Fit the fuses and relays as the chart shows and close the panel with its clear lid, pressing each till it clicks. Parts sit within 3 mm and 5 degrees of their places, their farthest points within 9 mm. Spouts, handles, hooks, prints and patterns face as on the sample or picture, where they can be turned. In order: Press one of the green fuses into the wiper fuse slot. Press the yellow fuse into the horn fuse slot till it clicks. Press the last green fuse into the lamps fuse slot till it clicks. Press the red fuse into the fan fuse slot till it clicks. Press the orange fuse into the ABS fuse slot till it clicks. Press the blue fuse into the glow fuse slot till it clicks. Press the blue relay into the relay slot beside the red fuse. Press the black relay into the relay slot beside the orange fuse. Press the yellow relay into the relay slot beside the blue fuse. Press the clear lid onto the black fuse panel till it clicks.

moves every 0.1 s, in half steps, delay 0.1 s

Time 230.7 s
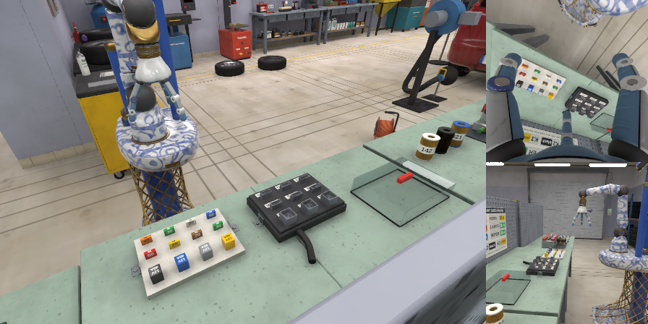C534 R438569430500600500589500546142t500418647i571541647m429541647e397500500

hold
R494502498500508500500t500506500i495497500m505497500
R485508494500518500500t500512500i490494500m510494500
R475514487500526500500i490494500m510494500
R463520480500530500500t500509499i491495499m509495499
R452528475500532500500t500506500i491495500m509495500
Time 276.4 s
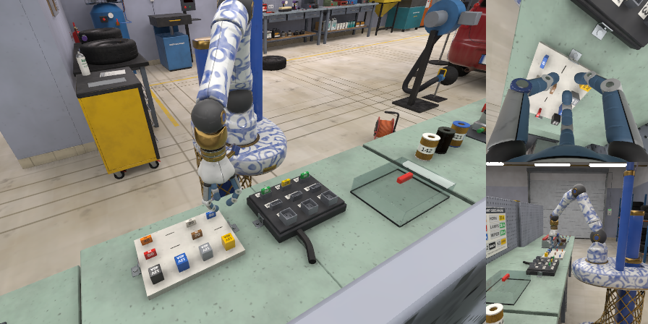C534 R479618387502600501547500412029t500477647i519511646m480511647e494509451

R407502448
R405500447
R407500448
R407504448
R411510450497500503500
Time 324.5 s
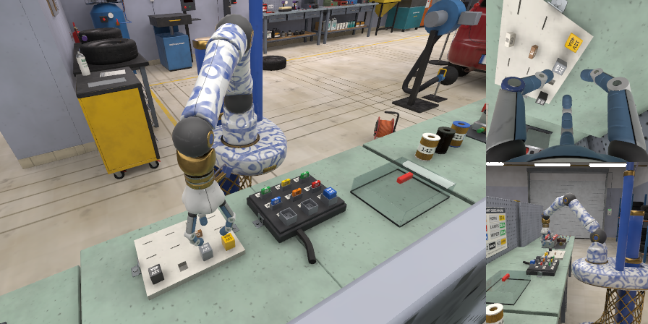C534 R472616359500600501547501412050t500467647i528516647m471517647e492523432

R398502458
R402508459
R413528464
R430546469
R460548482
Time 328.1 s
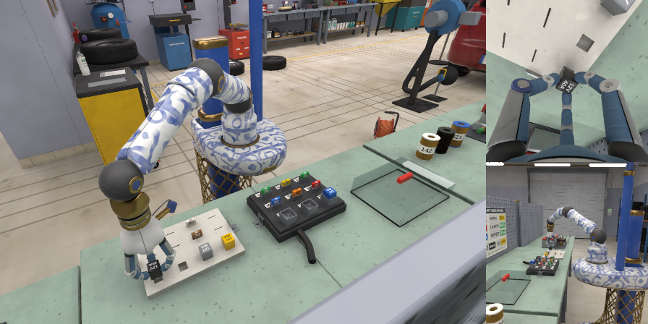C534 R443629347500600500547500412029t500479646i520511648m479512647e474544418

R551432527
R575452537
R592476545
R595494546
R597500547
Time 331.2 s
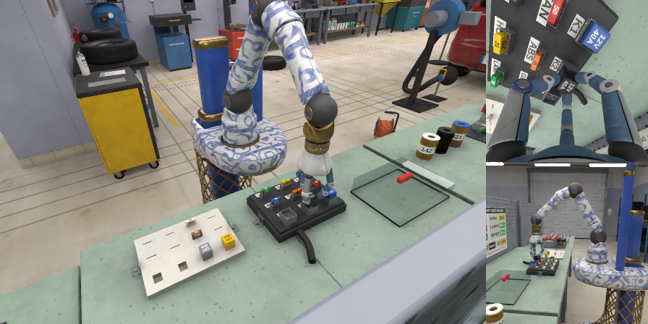C534 R543622395501600498548498412029t500480646i520512648m479512648e515511456

R500512500
hold
hold
hold
R499506502498500499500t500508497i485491493m515491493
R499512502t500519491i472483483m527484483
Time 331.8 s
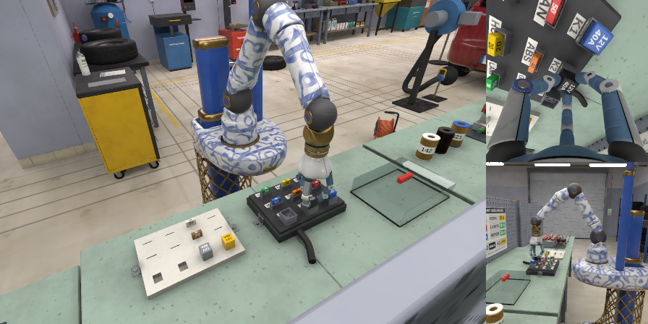C534 R543624395501600498548498413029t500480646i520512648m479512648e516512455

R499518502t500526485i464479472m536479473
R499524502m535481474
R499526502i465481474m535481475
R500528500m534481476
R500528500
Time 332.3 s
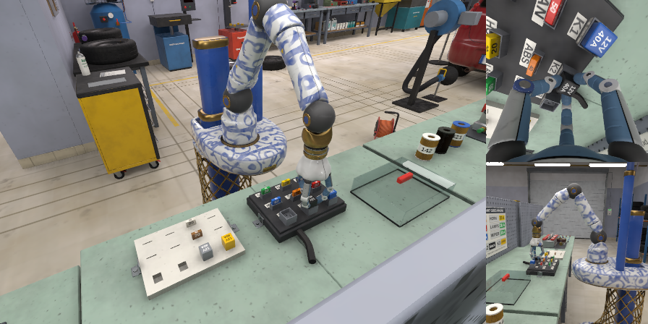C534 R543626395502600496548496413023t500483644i518510646m481510645e516512455

hold
hold
R498512499t500513494i481490490m519490490
R498504499t500499500i499500500m501500500
R500502500i501500500m499500500
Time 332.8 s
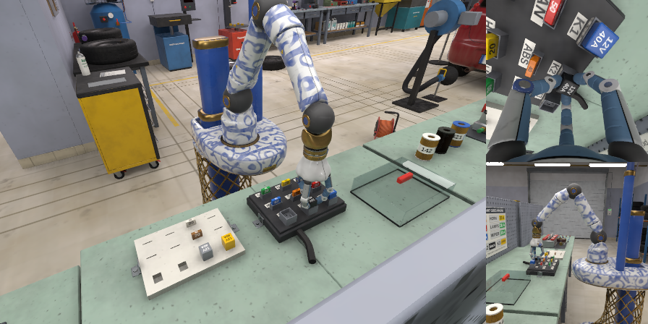C534 R543627395502600496549496413023t500483645i518510646m481510646e516512455

Rt500499500i501500500m499500500
Rt500499500i501500500m499500500
R500500500t500498500i501501500m499501500
R501480498504502502500t500489500i508505500m493505500
R504464491508502501500t500488501i509507500m491507500
R514472469i507505500m494505500
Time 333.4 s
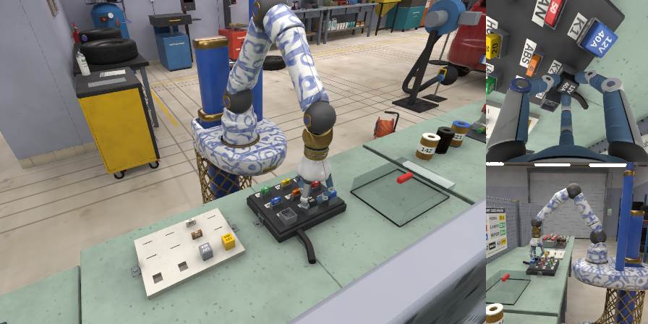C534 R543625395501600498548498412033t500478645i522512646m477512646e516512455

R524494451t500496501i503502500
R518510464m501500501
R505516489
R500526500
R501536498t500500501
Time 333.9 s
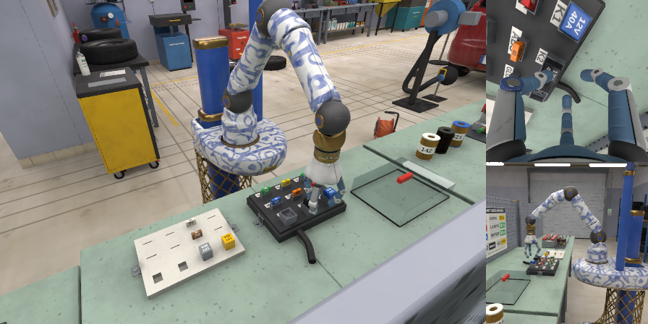C534 R546623388500600501548501412049t500468646i529516646m472516647e519516450

R503534497
Rt500499503
hold
R502532496t500498504
R502530496
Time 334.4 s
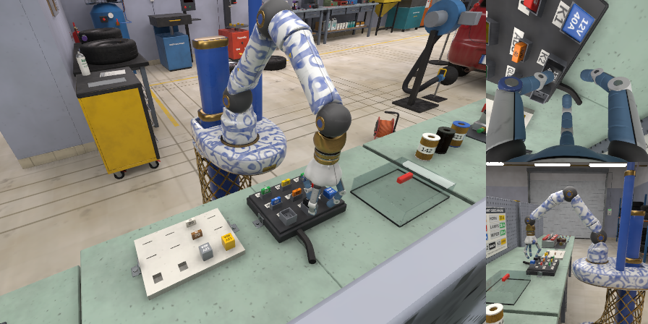C534 R546623388499600503548503412048t500469644i529516646m472516647e520517448

R503514497t500497505
R502498496
R497484497
R485474495
R455470487t500501499
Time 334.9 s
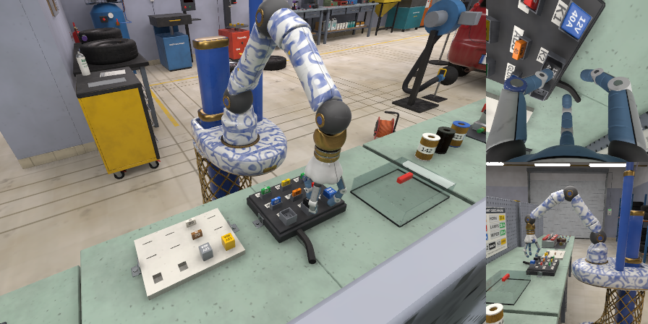C534 R546621388500600502548501412050t500466649i529516646m472516647e519516450

R426476479t500501498
R411488474t500501498
R405496472
R400500469
R401500472
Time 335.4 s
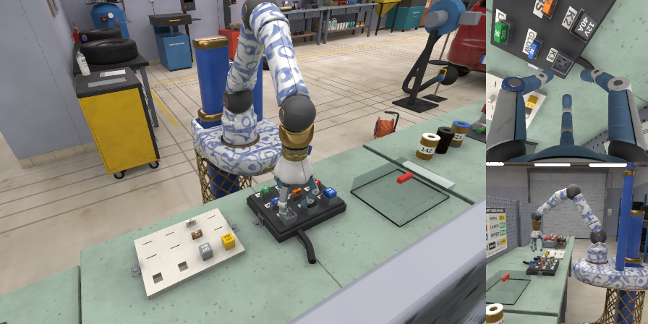C534 R524616381501600500548500412049t500467647i529516646m472516647e510512450

R401500472
R402502470e477508479
R400504469499500502500
R405510472
R416530476
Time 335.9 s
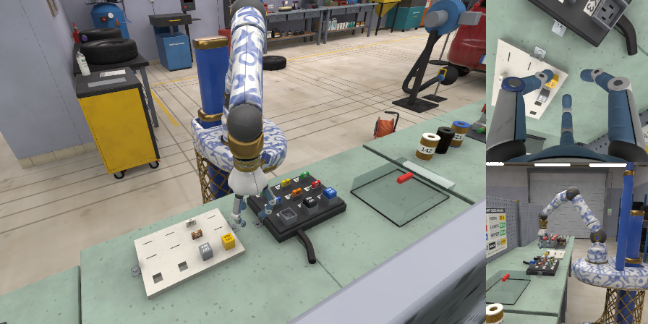C534 R496617373501600500548500412049t500467647i529516646m472516647e501514444

R436548481
R464548488
R486538496
R497520501
R500506500
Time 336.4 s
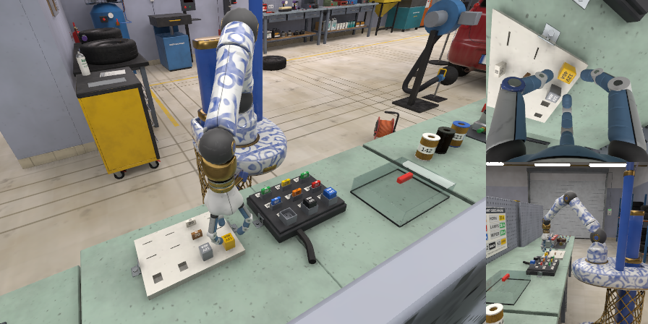C534 R484627369500600500548500412049t500467647i529516646m472516647e496520436

hold
hold
R502514501
R501530503
R499532502
R500524500
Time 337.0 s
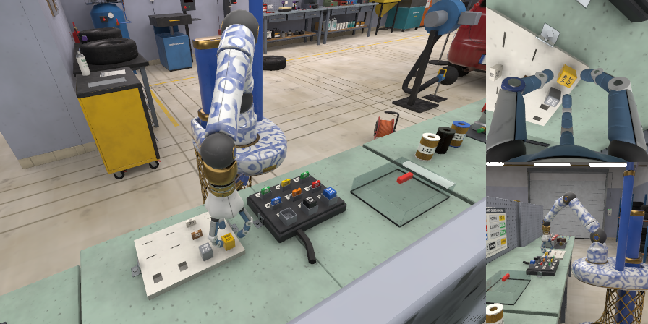C534 R484631369500600500548500412049t500467647i529516646m472516647e496521434

R500512500
R500504500
hold
hold
Rt500504501i497499501m503499501
hold
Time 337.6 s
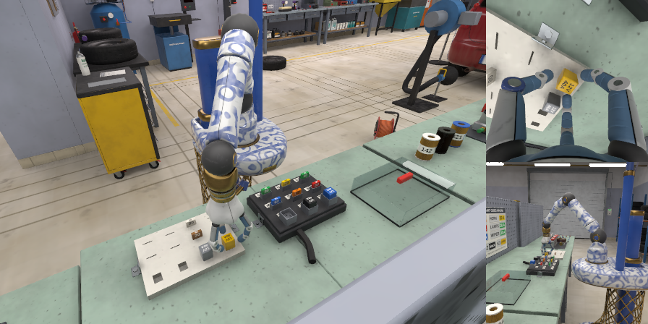C534 R484635369500600500548500412049t500467647i529516646m472516647e496522433

Rt500505501m503498501
Rt500506500i497499501m504497500
Rt500507499i497498500m504497499
Rt500506499i497498500m505497499
Rt500504499i496497500m505497499
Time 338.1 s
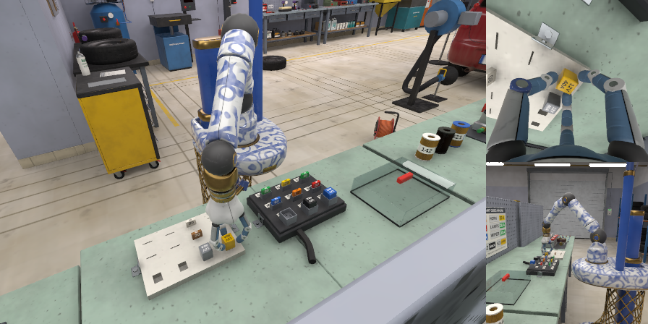C534 R484635369500600500548500412038t500475648i525515648m477513648e496522433

hold
Ri496498499
Ri495497499m503498499
Rt500502499i494497498m505498498
Rm506498498
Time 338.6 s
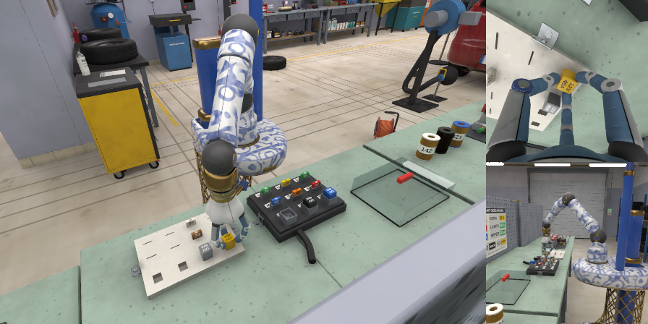C534 R484635369500600500548500412030t500478647i521512647m480511647e496522433

R500498500t500503498i495499498m505499498
R500484500
R502464501t500503498
R507442503t500503499
R518426508t500503500
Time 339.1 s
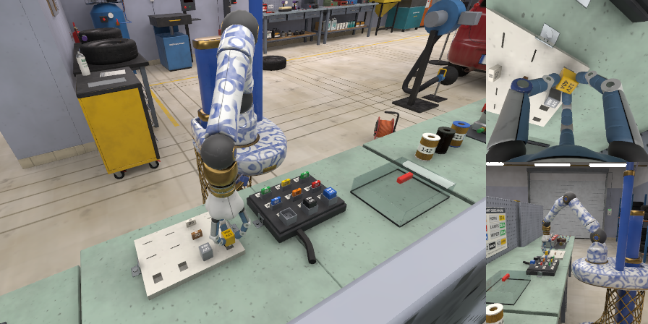C534 R484631369500600500548500412029t500479646i521512647m480511647e496521435

R543432517i495498499
R565448526
R580470531502500501500
R588490534
R592498534
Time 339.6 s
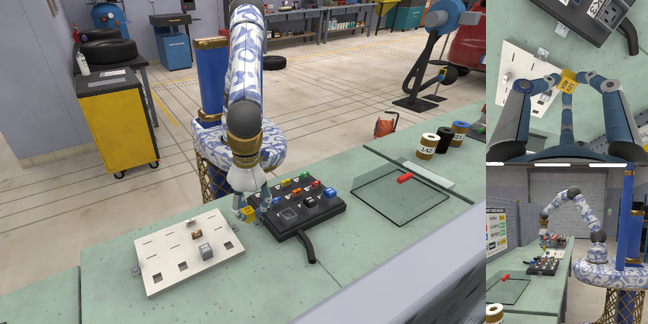C534 R501615376500600500548500412029t500480647i521513648m481511647e501513446

R590500535
R583504534
R576508531503500499500
R553512519
R532516512
